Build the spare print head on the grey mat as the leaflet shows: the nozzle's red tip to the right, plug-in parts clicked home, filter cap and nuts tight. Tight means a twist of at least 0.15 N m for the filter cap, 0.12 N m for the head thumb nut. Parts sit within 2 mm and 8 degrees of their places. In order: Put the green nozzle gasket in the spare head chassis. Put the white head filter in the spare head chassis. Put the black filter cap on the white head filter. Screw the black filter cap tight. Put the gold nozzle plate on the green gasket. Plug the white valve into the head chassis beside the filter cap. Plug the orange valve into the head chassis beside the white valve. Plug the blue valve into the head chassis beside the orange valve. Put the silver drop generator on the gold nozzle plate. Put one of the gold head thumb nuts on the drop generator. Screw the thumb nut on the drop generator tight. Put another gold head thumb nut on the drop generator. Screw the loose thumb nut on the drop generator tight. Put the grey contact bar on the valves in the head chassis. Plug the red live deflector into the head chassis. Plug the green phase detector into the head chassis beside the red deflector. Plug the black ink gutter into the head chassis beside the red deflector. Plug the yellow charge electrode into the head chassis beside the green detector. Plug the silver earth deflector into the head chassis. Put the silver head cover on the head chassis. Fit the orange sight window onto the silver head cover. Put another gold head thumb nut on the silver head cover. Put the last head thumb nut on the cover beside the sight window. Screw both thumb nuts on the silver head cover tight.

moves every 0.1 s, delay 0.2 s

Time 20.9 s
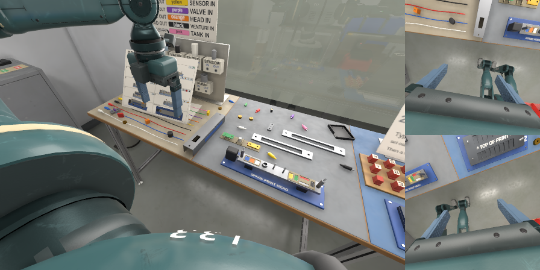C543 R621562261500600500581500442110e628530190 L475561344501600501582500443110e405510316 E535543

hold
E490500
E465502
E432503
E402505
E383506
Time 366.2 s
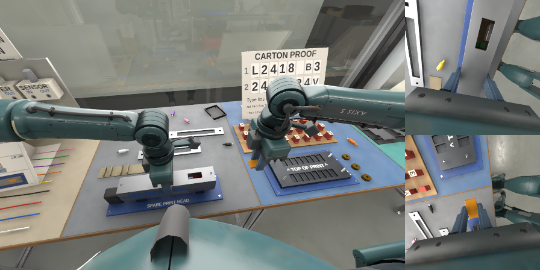C545 R541597318500600500514500401023e614544299 L478611311500600500515500401049e406540296 E492545

L500505500
L500503500
hold
hold
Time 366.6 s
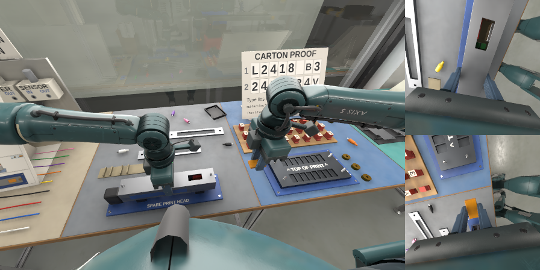C545 R541597318500600500514500401023e614544299 L478612311501600500515500401049e406541297 E492545

L500500500500500500500
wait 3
L500500500500500500510
L500500500500500500507
hold
hold
L500495500
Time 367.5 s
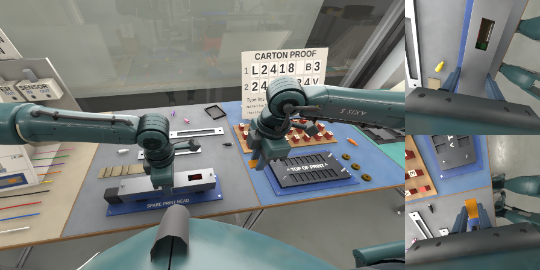C545 R541597318500600500514500401023e614544299 L478612311501600500515500401056e406541296 E492545

L500484500
L500473502500497501500
L499466507500489501500
R495500499 L499469518500482500495
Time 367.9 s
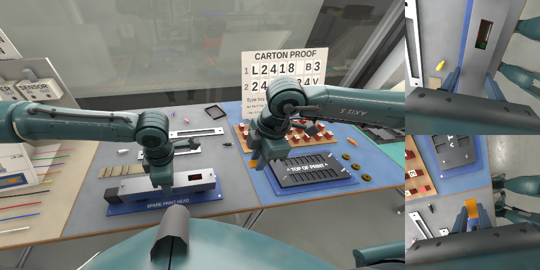C545 R541597318500600500514500401023e614544299 L478606311500600500517500401056e405537296 E492545

R481498498 L498484534500481500500
R465497497 L498497546500481500491e511498506
R450496495500501500500 L497501550500481500500e515500508
R441494494 L497501550500481500495e517503509
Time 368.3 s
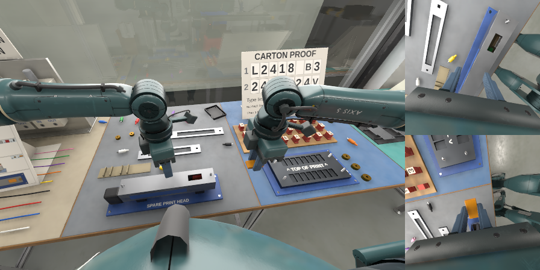C545 R533596318500600500514500401023e607544306 L477597325500600500544500410046e408534297 E492545

R439494494 L497502550501481500500e520504510
R445496494 L498502548501482500497e521504509
R453499495 L498501545501483500500e523504509
R466503496 L498501538501486500500e522504508
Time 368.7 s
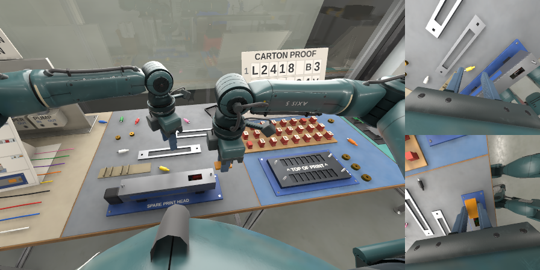C545 R510594315501600500514500401023e582544319 L476598345500600500565500424038e417535302 E492545

R483510498 L499501529501489500500
R495513500 L500501519501493501500
R499509500 L500501509
R499503500 L500500502501500500497
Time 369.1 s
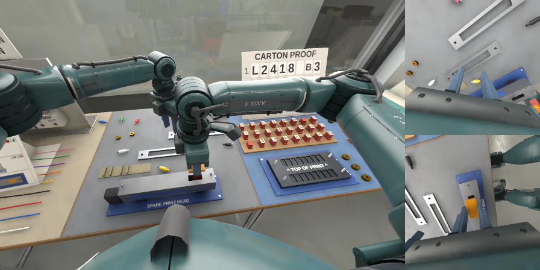C545 R498597314500600500513500401023e572546322 L475598360501600499579499439038e425537304 E492545

L499500500501500500497
L500500500500500500500
hold
L500500500
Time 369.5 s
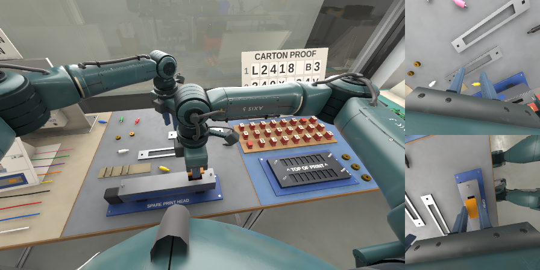C545 R498598314500600500513500401023e572546322 L475598361500600500580500440035e426537305 E492545

hold
hold
R499506500
R498513500
R498515500500499500500
